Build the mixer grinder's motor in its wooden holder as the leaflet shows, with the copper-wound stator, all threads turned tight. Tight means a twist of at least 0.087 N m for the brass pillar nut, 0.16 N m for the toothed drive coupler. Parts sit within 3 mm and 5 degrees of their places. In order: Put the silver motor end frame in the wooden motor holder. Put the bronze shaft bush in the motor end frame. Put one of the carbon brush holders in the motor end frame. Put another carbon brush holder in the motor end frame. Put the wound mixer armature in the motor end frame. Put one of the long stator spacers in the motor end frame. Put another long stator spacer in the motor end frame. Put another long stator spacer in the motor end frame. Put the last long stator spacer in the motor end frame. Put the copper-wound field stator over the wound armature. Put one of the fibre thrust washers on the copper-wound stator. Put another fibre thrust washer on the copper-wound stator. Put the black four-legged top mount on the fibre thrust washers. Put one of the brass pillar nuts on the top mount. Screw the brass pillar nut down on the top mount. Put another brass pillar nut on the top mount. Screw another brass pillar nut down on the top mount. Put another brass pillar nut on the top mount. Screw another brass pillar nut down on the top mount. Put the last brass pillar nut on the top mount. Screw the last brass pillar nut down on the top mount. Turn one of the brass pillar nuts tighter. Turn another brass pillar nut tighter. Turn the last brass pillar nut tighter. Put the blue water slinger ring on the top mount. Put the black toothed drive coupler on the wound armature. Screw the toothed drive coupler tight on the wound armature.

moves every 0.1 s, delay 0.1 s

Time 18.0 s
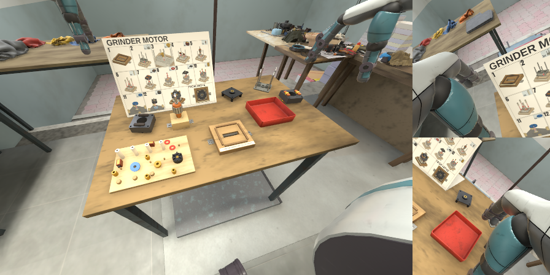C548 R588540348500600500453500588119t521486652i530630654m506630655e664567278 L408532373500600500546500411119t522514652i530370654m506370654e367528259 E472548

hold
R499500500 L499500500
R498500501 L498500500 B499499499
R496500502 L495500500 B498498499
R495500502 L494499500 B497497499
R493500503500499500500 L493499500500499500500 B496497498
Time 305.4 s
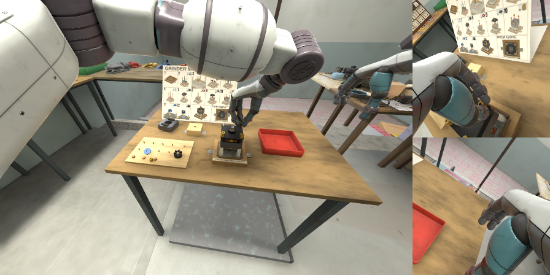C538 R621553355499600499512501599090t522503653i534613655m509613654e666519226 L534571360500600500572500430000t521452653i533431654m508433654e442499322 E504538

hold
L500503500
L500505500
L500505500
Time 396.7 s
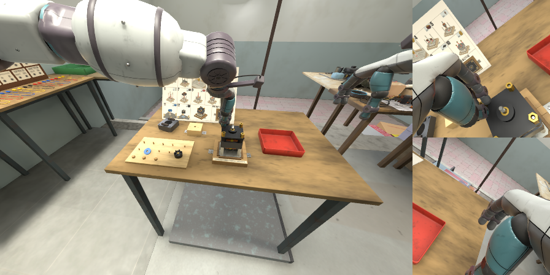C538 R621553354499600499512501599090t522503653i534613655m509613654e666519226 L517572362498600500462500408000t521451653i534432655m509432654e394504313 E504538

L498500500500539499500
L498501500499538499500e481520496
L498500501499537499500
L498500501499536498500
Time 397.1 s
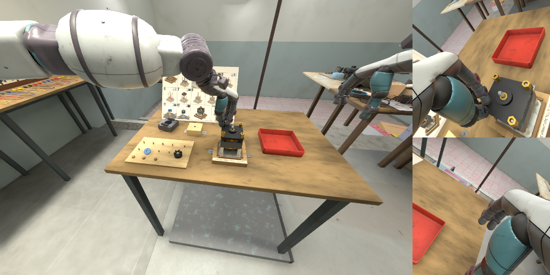C538 R621553355499600499512501599090t522503653i534613655m509613654e666519226 L516572363498600501419499442000t521451653i534432655m509431654e386513311 E504538

L499501501499536499500
L499501501499537499500
L499501501499539500500
L500501501499540500500
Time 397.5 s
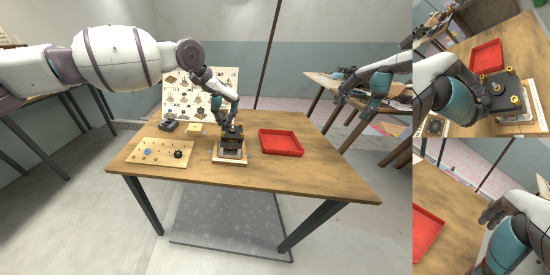C538 R621553355499600499512501599090t522503653i534613655m509613654e666519226 L516572363499600501400500492000t521451653i534432655m509431654e388526315 E504538

L500501501499543500500
L501501501499547501500e540518520
L501501501499552501500
L502501501499555502500e559506521
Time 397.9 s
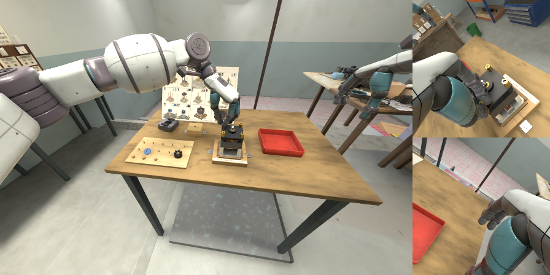C538 R621553354500600499512501599090t522503653i534613655m509613654e666519226 L516572364501600501417500556000t521451653i534432655m509431654e403535323 E504538

L502501501499557502500e563500518
L502500501499558502500
L502501500500553502500e558494511
L502501500500545502500e545477505
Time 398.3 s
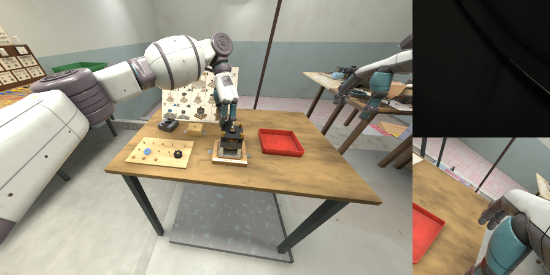C538 R621553354499600499512501599090t522503653i534613655m509613654e666519226 L517572364502600500484500599000t521451653i534433655m509432654e427535329 E504538

L502500499501540502500e535453499
Re500500500 L502500499501541502500e536433492
L502500499501544502500e538429487
L502500499501541502500t501494498i499503499m500502499e532444486
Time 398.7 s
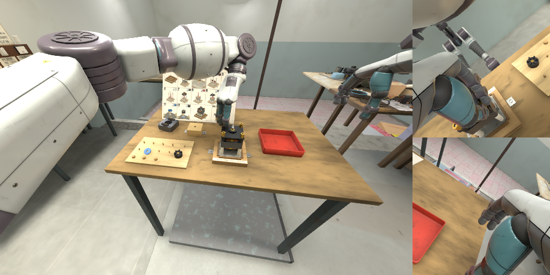C538 R621553354500600499512501599090t522503653i534613655m509613654e666519226 L518572364501600499536500593000t521452653i534433654m509432654e438519328 E504538

L501500499501524501500t500499500i500501500m500501500
L500500500501508501500t500501500i500499500m500499500e507488496
hold
Lt500501500i500499500m500498500
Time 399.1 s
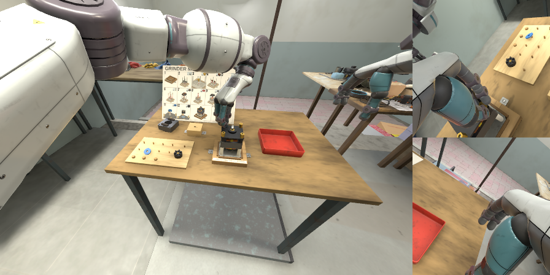C538 R621553354499600499512501599090t522503653i534613655m509613654e666519226 L518572364500600500562500579001t521454653i534432655m509432654e447504324 E504538

Li500499500m500498500
L500500500500500500500t500504500i500496500m500495500
Lt500506499i500492499m500492500
Lt500505499i500491499m500491500
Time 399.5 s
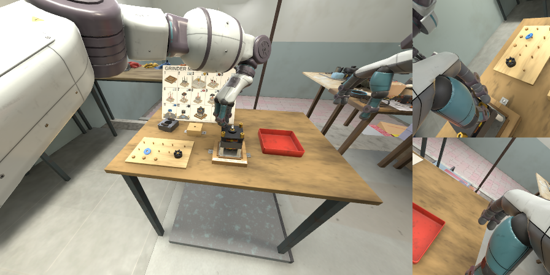C538 R621553354499600499512501599090t522503653i534613655m509613654e666519226 L518572364500600500562500579009t521457653i534428655m509427654e447504324 E504538

Lt500503500i499495500m500496501
Li499499501m500500501
hold
hold
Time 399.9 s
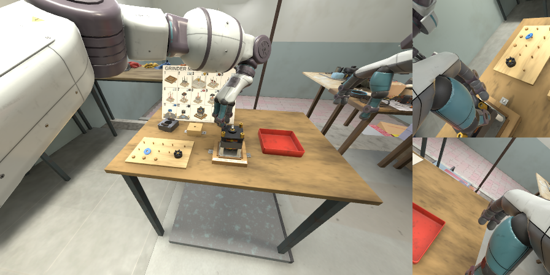C538 R621553354499600499512501599090t522503653i534613655m509613654e666519226 L518572364500600500562500579016t521460653i533423655m509424655e447504324 E504538

Li500501500
hold
L500500500500493500500
L499500500500472500500e489503501
L498501501500453500500
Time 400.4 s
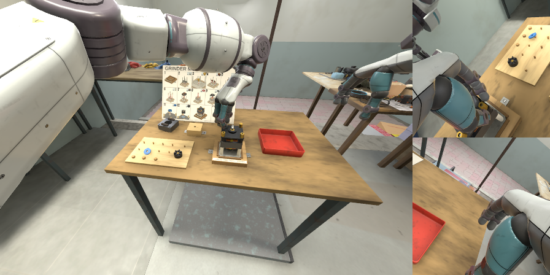C538 R621553355499600499512501599090t522503653i534613655m509613654e666519226 L518572364499600500548500588015t521460653i533424655m509424655e445504325 E504538

L496500501500444500500e464501499
L496500500500443499500e455496496
L497499499500444499500e446498493
L497499499500444498500
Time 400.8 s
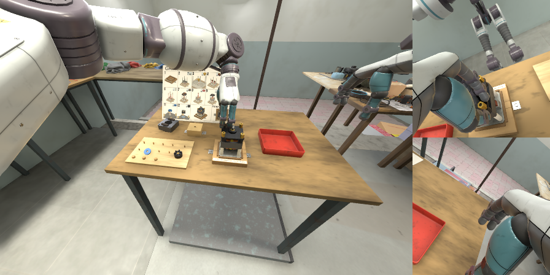C538 R621553355499600499512501599090t522503653i534613655m509613654e666519226 L517573364498600501469498595015t521460653i533424655m509425654e428504323 E504538

L499499499500443498500m500499500
L500501499500443498500e442486479
L499499498500443498500e449472472
L498498497501448498500t500498500i500503500m500502500
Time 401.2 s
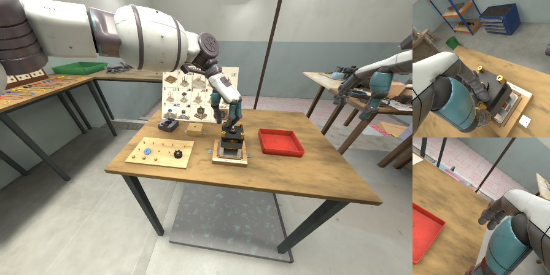C538 R621553355499600499512501599090t522503653i534613655m509613654e666519226 L516573364497600499409498541015t521460653i533424655m509424654e406497315 E504538

L499498498501468498500t500495500i500506500m500505500
hold
L500502501t500495500i500506500m500500499
Lt500496500i500506500m500499499
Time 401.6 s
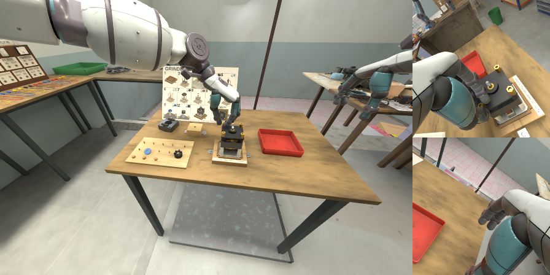C538 R621553355499600499512501599090t522503653i534613655m509613654e666519226 L516572363499600500401499514006t521455653i533430655m509427655e400492310 E504538

Lt500496500i500502500
Lt500496500i500500499
Li500502499
Lt500497499i499506499m500502500
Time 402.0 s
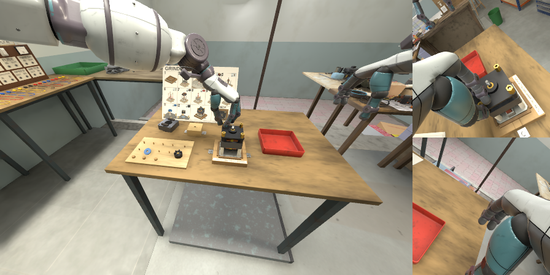C538 R621553355499600499512501599090t522503653i534613655m509613654e666519227 L516573363499600500401499515003t521452654i534431655m509425654e400492310 E504538

Lt501495498i499507499m500503499
Le498504501
Lt501494498i499506498m500504499
L499500501e495507501
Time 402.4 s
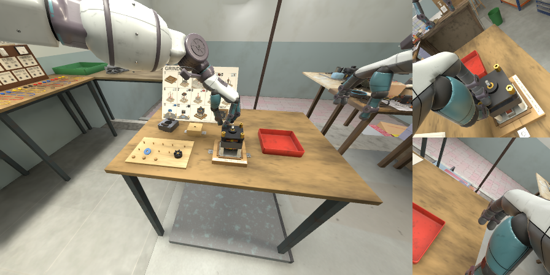C538 R621553355499600499512501599090t522503653i534613655m509613654e666519226 L516573363499600500401499515001t521451653i534434655m509426654e400493310 E504538

Le496506501
hold
Lt501493498i498505498
L499500501500505500500t501492498i498506498
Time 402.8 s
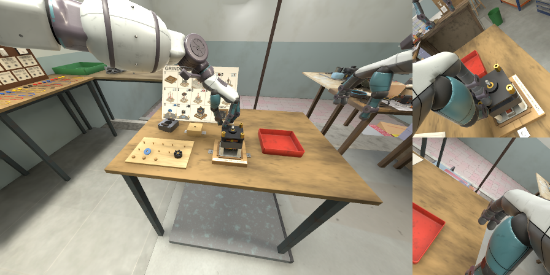C538 R621553355499600499512501599090t522503653i534613655m509613654e666519226 L516573363499600500401499515000t521451653i534435655m509427654e399495311 E504538

L499500501500525500500t501491497m499504498e513521515
L500500502500545500500e530532525
L502501503499555500500i499505498
L503500502499558501500
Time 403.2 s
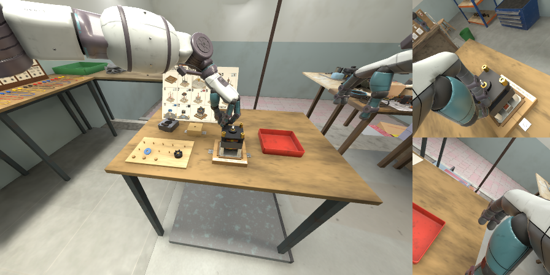C538 R621553354500600499512501599090t522503653i534613655m509613654e666519226 L516572364500600501423500563000t523449652i533438654m508426654e409506319 E504538

L503500501500558501500
L503500500500558501500e561515517
L503500499500556502500e560500510
L503500498500551502500e551496506
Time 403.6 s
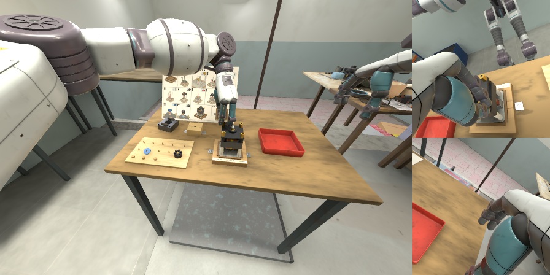C538 R621553354500600499512501599090t522503653i534613655m509613654e666519226 L517572365502600500495500600000t524449652i533439654m508427654e431513326 E504538

L503500498500533502500
hold
hold
hold
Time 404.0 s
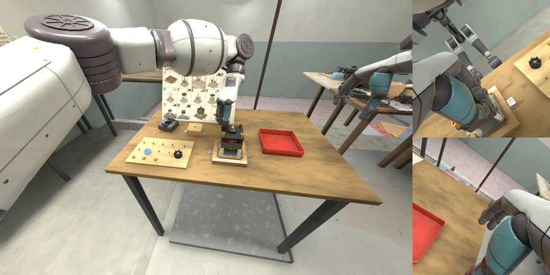C538 R621554355499600499512501599090t522503653i534613655m509613654e666519226 L517573365500600500523500597000t524450653i534438654m508428654e438513327 E504538

Lt499494498i499502499m501501499
Lt500498500i500501500m500501500
Lt500501500i500499500m500499500
hold
Lt500501500i500499500m500498500
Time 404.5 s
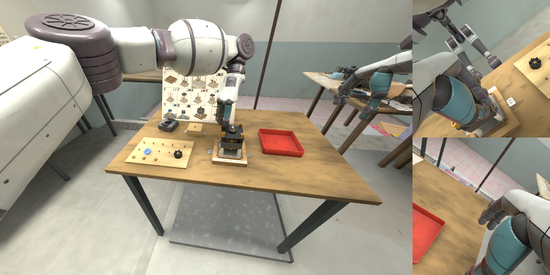C538 R621553355499600499512501599090t522503653i534613655m509613654e666519226 L517573365500600500523500597000t523451653i534438654m508428654e439513327 E504538

Li500498500
Lt501502500i500496500m500496500
Lt500506500i502487501m500493500
Lt499506500i501484501m501491501
